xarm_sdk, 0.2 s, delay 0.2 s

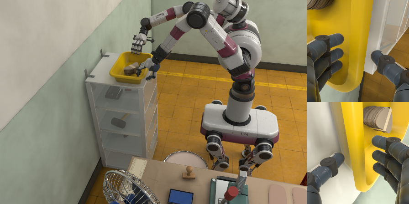R 769 -78 943, 12 79 -60, 0 60 80, 40, tips 0 -29 144, 23 28 146, 0 29 146, -23 30 146. L 654 162 931, 54 -8 -84, -84 0 -54, 40, tips 0 29 145, 23 -29 147, 0 -29 147, -23 -31 147. Camera 256 1546 1882, 19 -75 -63, -97 -23 -2
right.set_servo_cartesian([768.6, -77.5, 942.8, 126.9, 4.1, 174.3])
right.set_gripper_position(272)
right.move_thumb(0.0, -29.3, 144.4)
right.move_index(23.0, 28.2, 146.4)
right.move_middle(0.0, 28.8, 146.4)
right.move_ring(-23.0, 30.1, 146.1)
left.set_servo_cartesian([654.3, 161.7, 930.8, -146.9, -3.8, -92.3])
left.set_gripper_position(272)
left.move_thumb(0.0, 28.9, 145.0)
left.move_index(23.0, -28.6, 146.7)
left.move_middle(0.0, -29.1, 146.7)
left.move_ring(-23.0, -30.8, 146.8)

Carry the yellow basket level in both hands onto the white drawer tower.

right.set_servo_cartesian([765.6, -91.3, 953.0, 126.9, 4.1, 174.3])
right.set_gripper_position(282)
right.move_thumb(0.0, -30.7, 144.2)
right.move_index(23.0, 28.8, 146.5)
right.move_middle(0.0, 29.8, 146.2)
right.move_ring(-23.0, 30.3, 146.0)
left.set_servo_cartesian([643.5, 162.8, 946.5, -146.9, -3.8, -92.3])
left.set_gripper_position(280)
left.move_thumb(0.0, 30.7, 144.8)
left.move_index(23.0, -29.0, 146.7)
left.move_middle(0.0, -28.8, 147.0)
left.move_ring(-23.0, -29.3, 146.4)
